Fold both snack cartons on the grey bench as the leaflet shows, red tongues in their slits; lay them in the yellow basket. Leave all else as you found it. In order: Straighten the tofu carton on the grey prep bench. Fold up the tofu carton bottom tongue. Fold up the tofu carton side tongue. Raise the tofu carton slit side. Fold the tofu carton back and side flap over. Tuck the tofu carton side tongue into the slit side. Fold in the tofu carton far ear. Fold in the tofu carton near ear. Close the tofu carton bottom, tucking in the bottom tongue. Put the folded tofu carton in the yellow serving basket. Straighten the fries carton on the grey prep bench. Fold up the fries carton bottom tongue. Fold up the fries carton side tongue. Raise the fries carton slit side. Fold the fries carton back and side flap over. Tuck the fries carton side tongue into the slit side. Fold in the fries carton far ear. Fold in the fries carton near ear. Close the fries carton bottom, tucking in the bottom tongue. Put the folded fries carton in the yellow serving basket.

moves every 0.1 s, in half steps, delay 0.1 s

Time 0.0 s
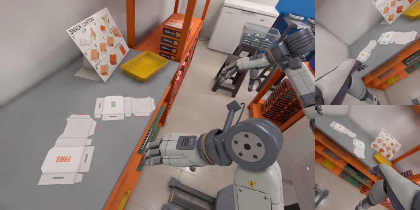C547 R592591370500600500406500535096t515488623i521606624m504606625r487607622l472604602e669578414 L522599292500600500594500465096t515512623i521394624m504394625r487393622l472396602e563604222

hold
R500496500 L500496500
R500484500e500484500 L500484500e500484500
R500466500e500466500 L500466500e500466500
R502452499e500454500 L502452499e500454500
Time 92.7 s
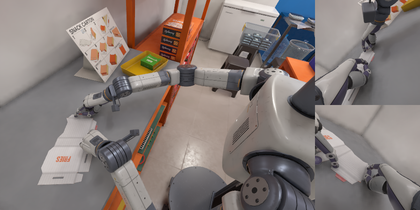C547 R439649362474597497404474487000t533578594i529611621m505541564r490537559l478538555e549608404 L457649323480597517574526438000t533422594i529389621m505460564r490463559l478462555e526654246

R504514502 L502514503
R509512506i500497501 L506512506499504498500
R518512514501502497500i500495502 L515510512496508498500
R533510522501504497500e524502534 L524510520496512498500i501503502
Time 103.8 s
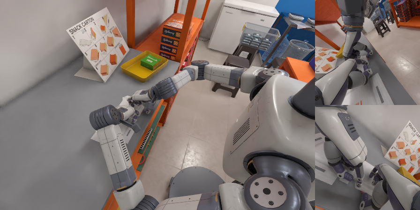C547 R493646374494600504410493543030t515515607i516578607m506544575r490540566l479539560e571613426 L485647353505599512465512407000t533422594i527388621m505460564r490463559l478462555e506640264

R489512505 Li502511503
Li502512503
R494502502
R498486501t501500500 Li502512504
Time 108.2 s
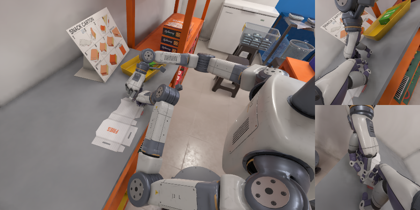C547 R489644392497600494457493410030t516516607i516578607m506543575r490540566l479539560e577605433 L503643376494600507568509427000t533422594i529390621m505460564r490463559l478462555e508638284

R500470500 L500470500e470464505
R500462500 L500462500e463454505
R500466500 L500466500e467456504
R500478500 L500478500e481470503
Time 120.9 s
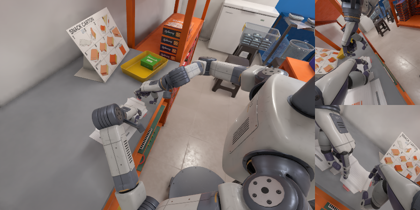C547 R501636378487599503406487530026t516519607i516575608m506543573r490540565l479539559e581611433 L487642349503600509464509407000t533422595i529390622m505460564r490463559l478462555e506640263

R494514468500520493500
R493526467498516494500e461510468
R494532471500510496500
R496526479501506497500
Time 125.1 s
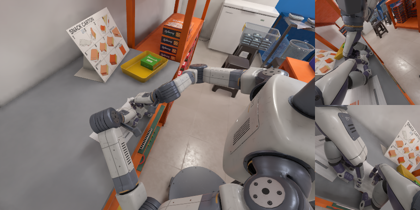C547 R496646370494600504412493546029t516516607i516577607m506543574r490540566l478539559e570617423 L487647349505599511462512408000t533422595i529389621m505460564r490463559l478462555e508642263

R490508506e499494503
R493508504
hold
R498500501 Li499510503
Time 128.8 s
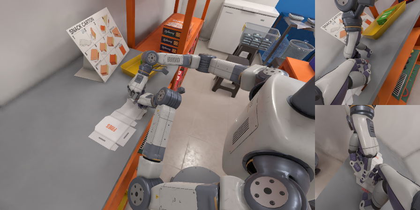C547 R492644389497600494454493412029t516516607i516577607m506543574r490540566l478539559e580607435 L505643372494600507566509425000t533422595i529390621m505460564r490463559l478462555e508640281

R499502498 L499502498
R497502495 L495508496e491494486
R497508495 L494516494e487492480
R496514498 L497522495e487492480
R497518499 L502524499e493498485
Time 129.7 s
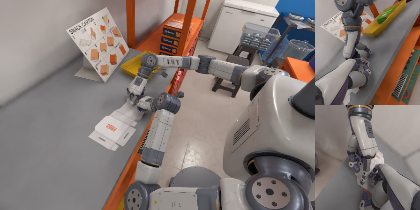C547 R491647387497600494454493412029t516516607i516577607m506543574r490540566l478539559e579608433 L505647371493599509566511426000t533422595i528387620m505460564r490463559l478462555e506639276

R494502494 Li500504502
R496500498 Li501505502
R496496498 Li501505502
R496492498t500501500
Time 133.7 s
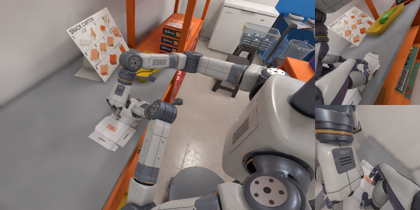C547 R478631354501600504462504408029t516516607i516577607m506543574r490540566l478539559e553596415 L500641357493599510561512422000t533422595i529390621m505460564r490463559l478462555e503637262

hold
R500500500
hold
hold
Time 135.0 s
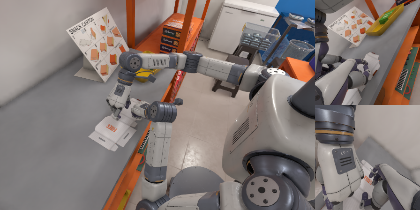C547 R478631354501600504462504408029t516516607i516577607m506543574r490540566l478539559e553596415 L500641357494599510561512422000t533422595i529390621m505460564r490463559l478462555e518650270

L500500500499500503500e581534553
Le557520538
hold
L500500500500500500500
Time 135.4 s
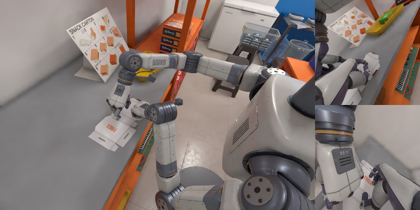C547 R478631354501600504462504408029t516516607i516577607m506543574r490540566l478539559e553596415 L500641357493599510561512422000t533422595i529390621m505460564r490463559l478462555e533657280

hold
hold
R487500456503496498500 L489504457502506503500e473500434
R471500412510492496500 L476506413506514506500e455494368
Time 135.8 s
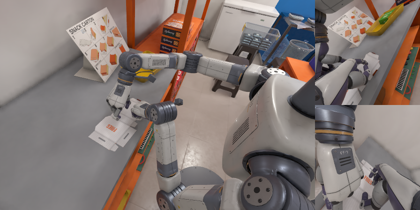C547 R478631354501600504462504408029t516516607i516577607m506543574r490540566l478539559e553596415 L500641357493599510561512422000t533422595i529390621m505460564r490463559l478462555e533657280

R460500384514488496500 L469506387508516505500e472494347
R459506386512490497500e440464394 L472506388509516504500e503494361
R470528408510492496500e455464406 L478508393508516505500e524494369
R476550432506494498500e471480424 L478508401508516505500e533488380
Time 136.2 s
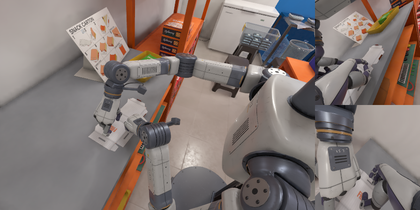C547 R471632334504599512469512406029t516516607i516577607m506543574r490540566l478539559e541591397 L495642337490598516552518417000t533422595i529390621m505460564r490463559l478462555e529656253

R485558462504496500500e488506455 L479512421
R495554484e498520482 L484516444503504501500
R500532500 L493512474500502500500
R500512504
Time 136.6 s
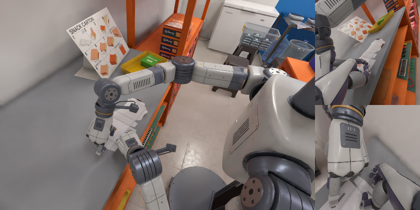C547 R468642324505599516472516405029t516516607i516577607m506543574r490540566l478539559e537590386 L491644321490597520545523414000t533422595i529390621m505460564r490463559l478462555e535654233

hold
hold
hold
Le507508512
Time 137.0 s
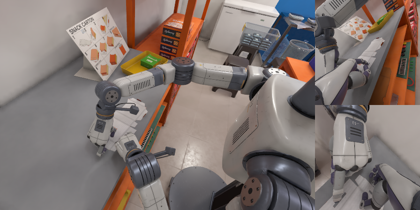C547 R468644324505599515472516405029t516516607i516577607m506543574r490540566l478539559e537591386 L490645320490597520545523413000t533422595i529390621m505460564r490463559l478462555e536654232

Le521524537
Le532534558
Le536534569
L500500500e535528570
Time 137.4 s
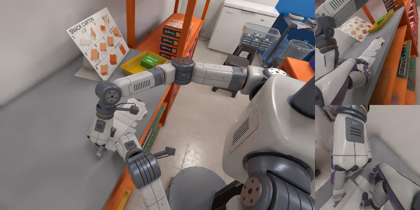C547 R468644324505599515472516405029t516516607i516577607m506543574r490540566l478539559e537591386 L490645320490597520545523414000t533422595i529390621m505460564r490463559l478462555e540658239

Le533524571
Le529520569
hold
hold
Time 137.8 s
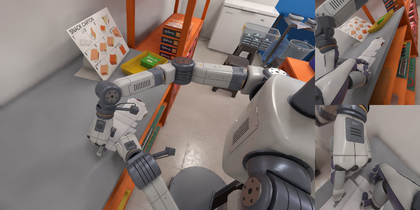C547 R468644325505599515472516405029t516516607i516577607m506543574r490540566l478539559e537591386 L490645319490597520545523414000t533422595i529390621m505460564r490463559l478462555e547663253

hold
hold
hold
R501502497498502501500 L501506497500502500500
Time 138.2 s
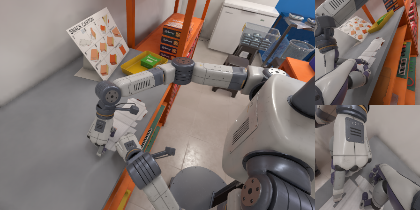C547 R468644324505599515472516405029t516516607i516577607m506543574r490540566l478539559e537591386 L490645320490597520545523414000t533422595i529390621m505460564r490463559l478462555e547663255

R500504496 L503514493500504500500e507498477
R499512498500502500500 L501520494e508498467
R499516503 L501524497e510498468
R502516506 L499522498
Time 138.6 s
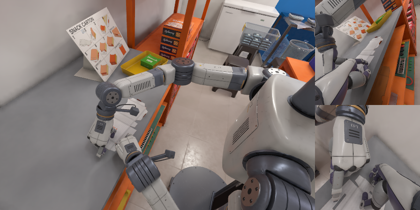C547 R468645324505599515471515406029t516516607i516577607m506543574r490540566l478539559e537592386 L491648319490597520543523413000t533422595i529390621m505460564r490463559l478462555e548663251

R503510508 L500518500
R505508511 L500516500
R505504516 Li500502501
R505504516
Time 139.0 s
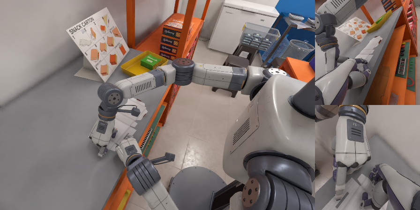C547 R469647326504599515470515406029t516516607i516577607m506543574r490540566l478539559e538593387 L491649318489597522543525413000t533422595i529386619m505460564r490463559l478462555e551663248

R503502512
R502498506503500498500i500500501 Li499504502
R500492504508500497500 Li499505503
R500484504511500495500i500499501 Li498507503
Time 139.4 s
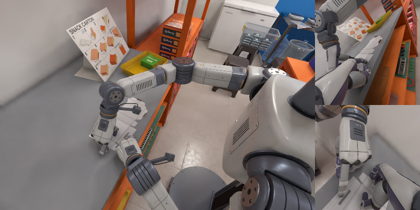C547 R470646328505599516470517406030t516516607i516579608m506543574r490540566l478539559e539593389 L491650319489597522543525413000t533422595i530384618m505460564r490463559l478462555e551663248

R503476505512500497500i500498500 Li498509504
R506472510508500497500
R510472520i501496499 Li497513506
R514478529497500499500 Li498511505
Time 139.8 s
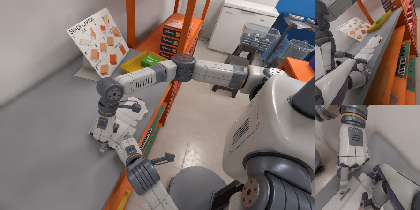C547 R471641329507597522471523407031t516516607i515581608m506543574r490540566l478539559e538589388 L491650319489597522543525413000t533422595i530384619m505460564r490463559l478462555e551663248

R516486537494500502500i501495499 Li497512505
R518500540489500502500i501495500e525506558 Li497512505
R519512542488500503500i500496501 Li497513505
R517524534489500502500 Li498514505
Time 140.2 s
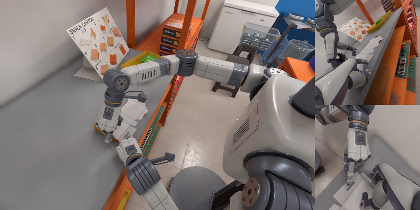C547 R474638336505598517470517406028t516516607i517575606m506543574r490540566l478539559e541588397 L491649319489597523543525413000t533422595i529385620m505460564r490463559l478462555e551663248

R512530526491500501500i499502502
R505530516 Li498514505
R504526510i500503501 Li498514505
R502522503i500502500 Li497515505
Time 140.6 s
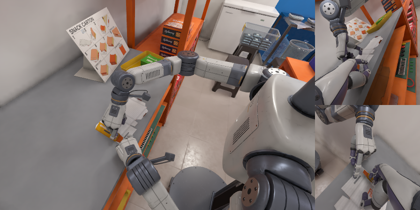C547 R477643340504599512470512405028t516516607i516576608m506543574r490540566l478539559e545593405 L491649319489597523543525413000t533422595i529386620m505460564r490463559l478462555e551663248

R498520501498500501500i500502500
R497514499 Li497516505
R498506501500500500500i499502500
R498488501 Li498517505
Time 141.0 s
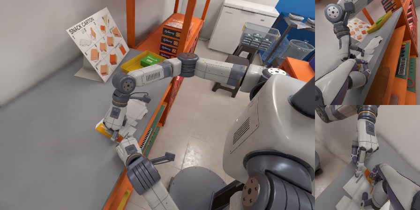C547 R477646340503599511470511405029t516516607i516576607m506543574r490540566l478539559e546595405 L491649319489597523543525413000t533422595i529387620m505460564r490463559l478462555e551663248

R498468501i499503501 Li498517505
R497450499 Li498518505
R500446504i500499500 Li497519504
R508466521497502499500e509476522
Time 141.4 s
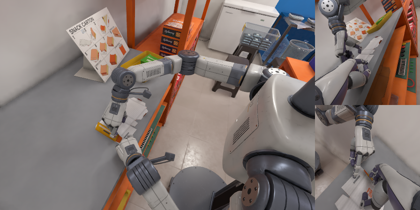C547 R477639341503599511470512405030t516516607i516579608m506543574r490540566l478539559e546592406 L491649319489597523543526413000t533422595i529388621m505460564r490463559l478462555e551663248

R518490540494506502500e530494547 Li497519504
R529506565492508503500 Li497519504
R535508582490510504500
R538510587489512505500 Li498519504
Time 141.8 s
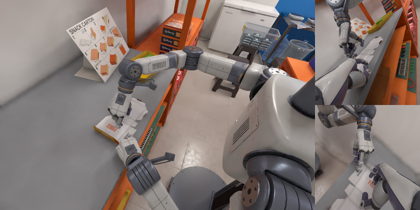C547 R482636351502600507466507406029t516516607i516578608m506543574r490540566l478539559e551591414 L491649319489597523543526413000t533422595i528391621m505460564r490463559l478462555e551663248

R539510589489512505500 Li498519504
R539512589489512502500e579516566
R539510589489512502500e579512559 Li498519505
R538518583490510504500e575516547
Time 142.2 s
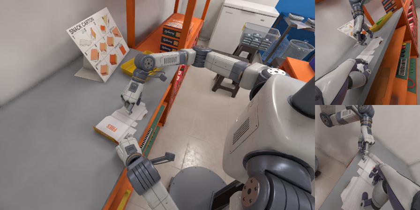C547 R490638369499600499457498410029t516516607i516578608m506543574r490540566l478539559e567595430 L491649319489597524543526414000t533422595i528391621m505460564r490463559l478462555e551663248

R534524576492508503500e571518538
R525528558494506502500 Li498518505
R513526536
R505518516 Li498517505
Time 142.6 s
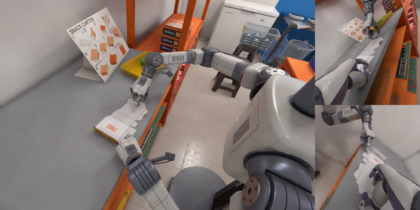C547 R497643383496600493452492412029t516516607i516578608m506543574r490540566l478539559e582599438 L491649319489597523543526414000t533422595i528392622m505460564r490463559l478462555e551663248

Li498516505
hold
Li498516504
Li498517504
hold
Li498515504
R496502500
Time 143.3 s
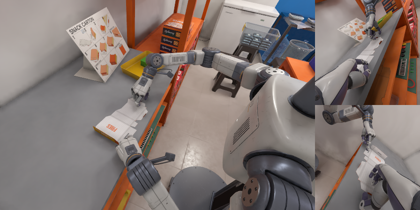C547 R497644384496600494453493412029t516516607i516578608m506543574r490540566l478539559e583600438 L491649319489596524543526414000t533422595i529391622m505460564r490463559l478462555e551663248

Li498515503
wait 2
Li499514504
Li499515504
R499502498
R501504497 Li498515504
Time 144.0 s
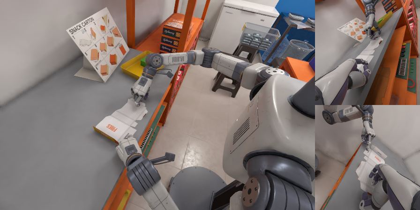C547 R497644384496600494453493412029t516516607i516578608m506543574r490540566l478539559e583600438 L491649319489597523543526414000t533422595i529391621m505460564r490463559l478462555e551663248

R502508496500502500500
R501516497
R497518495 Li498514504
R494516494 L499516498
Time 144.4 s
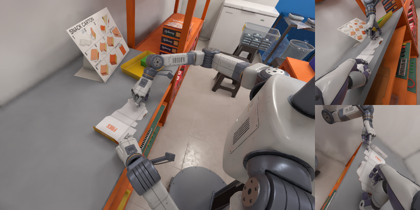C547 R497646383496600494452493413029t516516607i516578608m506543574r490540566l478539559e584600438 L491649319489597523543526414000t533422595i529391621m505460564r490463559l478462555e551663248

R494510490
R490506485
R490504485t500499500
R492502491
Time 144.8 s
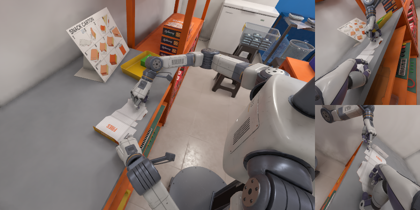C547 R496647381496600494452493413029t516517607i516578608m506543574r490540566l478539559e582601437 L491649319489597523543526414000t533422595i528390621m505460564r490463559l478462555e551663248

R497500495t499500500
R498496497t499501500
R498488497
R495478496t500502499 Li499514504
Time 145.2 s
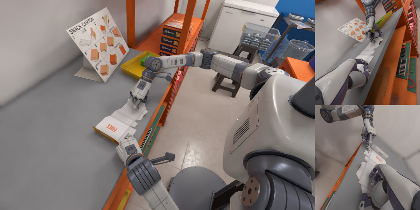C547 R496647381496600494452493413031t516515607i516578608m506543574r490540566l478539559e581601437 L491649319489597523543526414000t533422595i528391621m505460564r490463559l478462555e551663248

R494468494
R493456488 Li499513504
R490446480t500503499e479468497
R485436472
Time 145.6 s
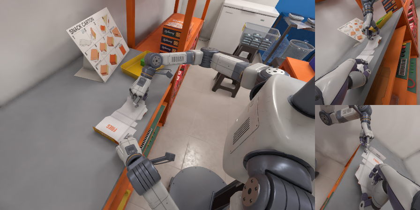C547 R495641380496600494452493413031t516515607i516578608m506543574r490540566l478539559e580599437 L491649319489597523543526414000t533422595i528391621m505460564r490463559l478462555e551663248

R477430460
R470430448t500502499
R463438434
R458452425 Li500512504
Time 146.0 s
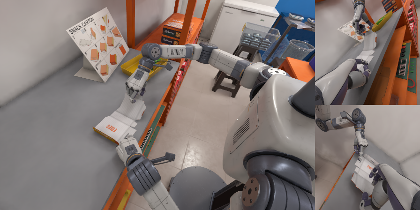C547 R491626373496600494452493413029t516517607i516578608m506543574r490540566l478539559e574592435 L491649319488597523543526414000t533422595i528391622m505460564r490463559l478462555e551663248

R455468422e438476454
R455482422e441478452
R470484448t500499500
R493474488498500501500
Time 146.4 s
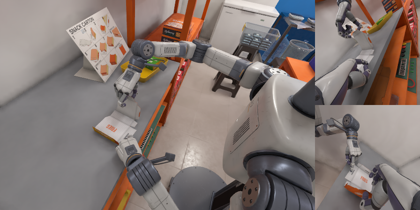C547 R483619357497600494452493413028t516518606i516578608m506543574r490540566l478539559e561586425 L491649319488597523543526414000t533422595i529390622m505460564r490463559l478462555e551663248

R516474533492500505500t500498501
R538488568480500510500 Li498512504
R549504590471500514500
R551514593469500515500e605556562
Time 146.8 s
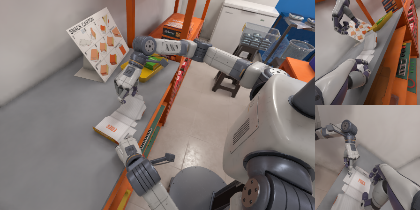C547 R485614361493599488452486413030t516516607i516578608m506543574r490540566l478539559e566588430 L491649319489596524543526414000t533422595i529390622m505460564r490463559l478462555e551663248

R548528583470500516500e604558548 Li499511503
R539546573470500516500e595566530
R528550556472500513500e575564514 Li499510503
R518542540479500508500e548544505 Li499511503
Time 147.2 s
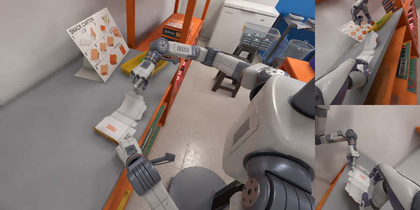C547 R495619377481592467456462419030t516516607i516578608m506543574r490540566l478539559e587601440 L491649319489596524543526414000t533422595i529390622m505460564r490463559l478462555e551663248

R509526522489498505500
R501512509495500503500
R498504501
hold
